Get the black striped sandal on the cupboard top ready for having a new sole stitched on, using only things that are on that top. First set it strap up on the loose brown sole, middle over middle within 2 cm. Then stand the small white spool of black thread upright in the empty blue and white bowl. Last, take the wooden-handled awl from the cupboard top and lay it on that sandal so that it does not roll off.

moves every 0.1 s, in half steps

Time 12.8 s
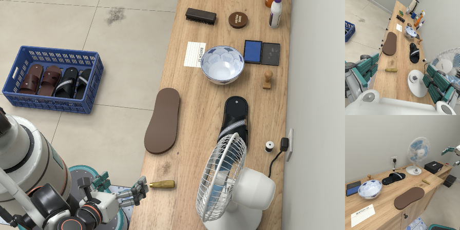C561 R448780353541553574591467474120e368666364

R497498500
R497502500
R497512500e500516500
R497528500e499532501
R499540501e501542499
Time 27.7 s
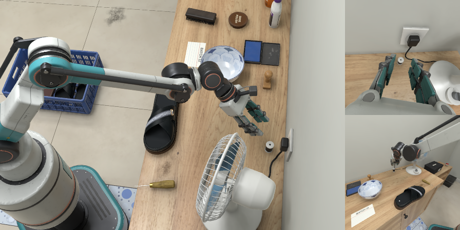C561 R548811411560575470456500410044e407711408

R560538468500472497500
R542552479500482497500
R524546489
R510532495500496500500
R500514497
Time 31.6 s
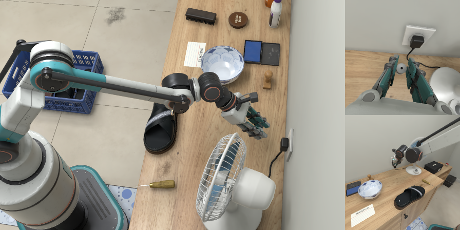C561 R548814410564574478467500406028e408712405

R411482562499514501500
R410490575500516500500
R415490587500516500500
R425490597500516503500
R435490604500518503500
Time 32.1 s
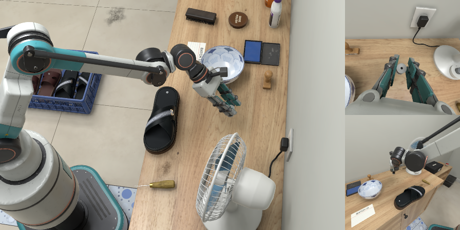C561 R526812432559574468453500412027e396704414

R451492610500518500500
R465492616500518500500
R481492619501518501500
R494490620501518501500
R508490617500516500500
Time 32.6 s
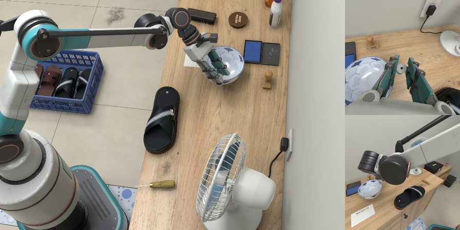C561 R520810465552574459438500421026e396710430

R517492610500514500500
R523492593501512499500
R519494573501508499500
R514494549500504500500
R511494532500504500500
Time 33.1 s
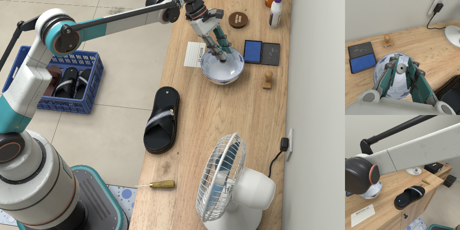C561 R525809486548574454431499427026e403724444

R506496514501502499500
hold
hold
hold
R499498499
R500498497
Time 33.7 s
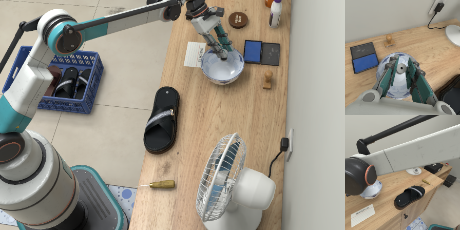C561 R525809488549574454431500428026e404726445

R500498494
hold
hold
hold
R499512499
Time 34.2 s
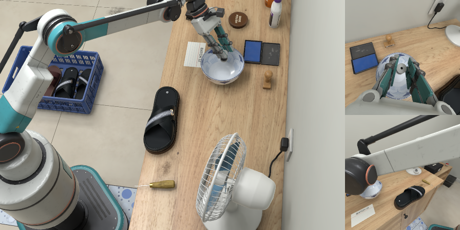C561 R525809487549574454431500428026e404725445

R496528499
R494548497
R494562497
R497562497
R497554497
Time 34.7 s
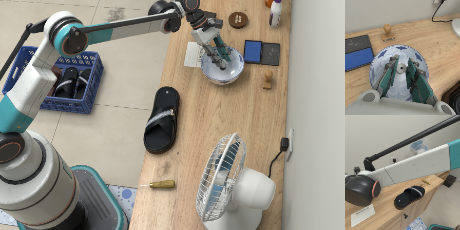C561 R525824487549574454431500428026e407730447

R497540497
R499528499
R499520499
R500516497500500500516
R500508497
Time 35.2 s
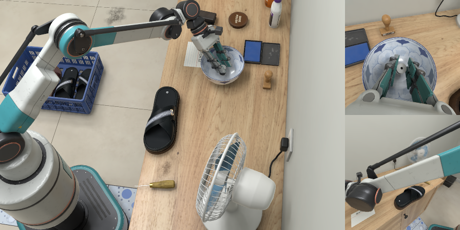C561 R524832487549574454431500428028e409734449

hold
hold
hold
hold
R497478500500500500503
R494454503
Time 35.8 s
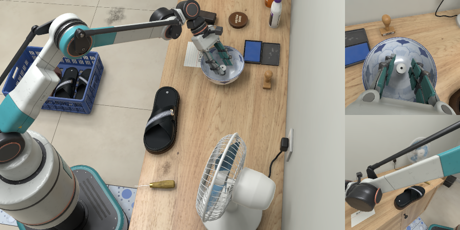C561 R524831487549574454431500428045e408734449

R490426505
R489406503501504501500
R484406496501514501500
R483418486503524500500
R482438475503536500500
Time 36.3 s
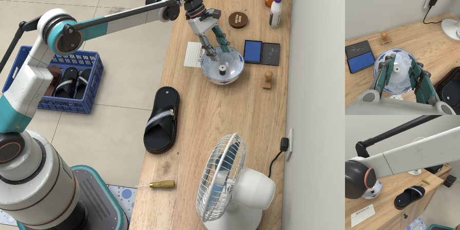C561 R521811487544575451426500433045e404726446

R479454464504544501500
R479464458504550501500
R479466455506554503500
R477468457506554503500
R477468457507554501513
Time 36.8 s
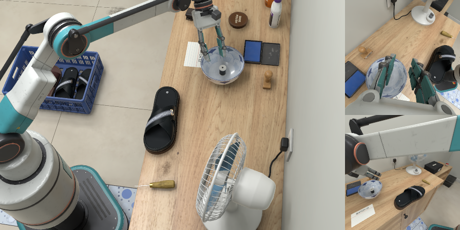C561 R515798477515579440403501477045e408729444

R477468457507554498500
R478472460507554498500
R478474460510554498500
R478476460511552497500
R479476458511552497500
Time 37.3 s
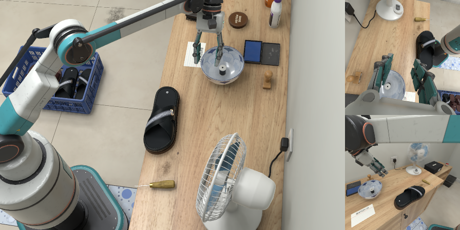C561 R510792467490583445403503523058e412728437

R478478460511552497500
R479480461511552494500
R478482462511552494500
R478484460510552493500
R479484461508554494500
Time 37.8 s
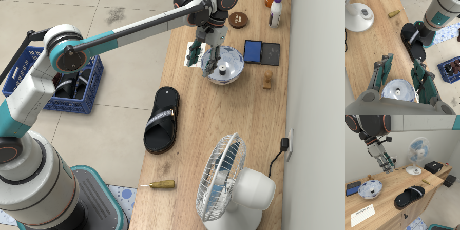C561 R503787455470590467430503571058e411721426

R478484462507554496500
R479486461506552497500
R479488461504552498500
R479490461503554500500
R478490462501554501500
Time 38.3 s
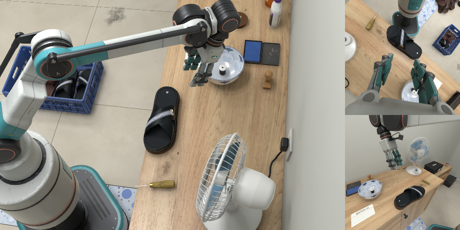C561 R498784444461592490474500597058e407713415

R476492461501552501500
R478494460502552504500
R479494461502554507500
R479496464503554508500
R478498462504552507500
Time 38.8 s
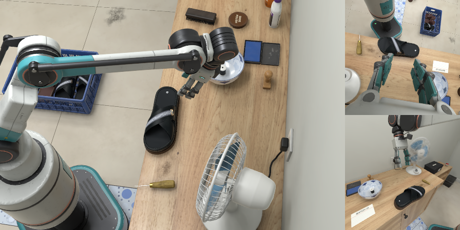C561 R493783434458590513526498597058e401706405

R478498462506552508500
R479500464507552510500
R480502462509550511500
R479502464510550510500
R479504464510550510500
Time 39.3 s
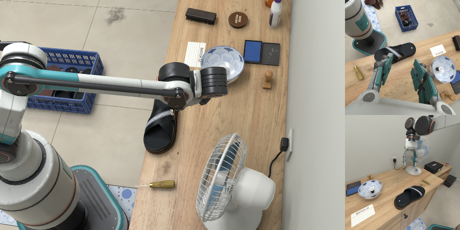C561 R487784423463584540569496572058e394700395

R479506464512550511500
R480508462510552510500
R480508462509552508500
R480508462506552505500
R480512462504552504500
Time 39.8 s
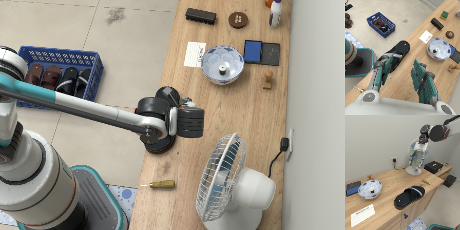C561 R483787413482577562596499529058e383695388

R479514461504552504500
R480516460503554503500
R480516460499554501500
R479518461497552500500
R479520461497552500500
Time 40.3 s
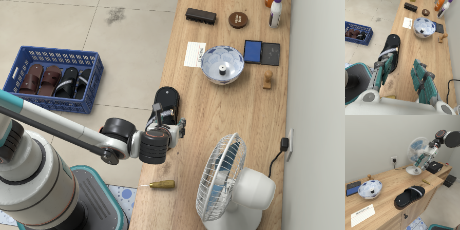C561 R478792402514575564598501478058e368689387

R482520464496550502500
R488512478496530502500
R494502492497510500500
hold
hold
